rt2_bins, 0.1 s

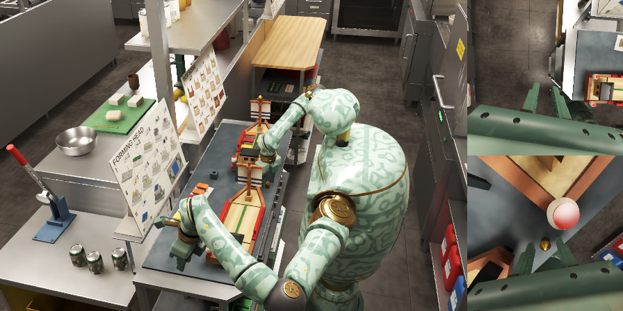R 331 -325 919, 0 0 -100, -58 -82 0, 42. L 424 398 1177, 25 -5 -97, -18 -98 0, 24. Base. Camera 69 1137 2081, 22 -79 -57, -97 -26 -2

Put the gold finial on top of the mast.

0 128 128 126 128 128 128 157 128 128 128 128 128 128 199 128 128 128
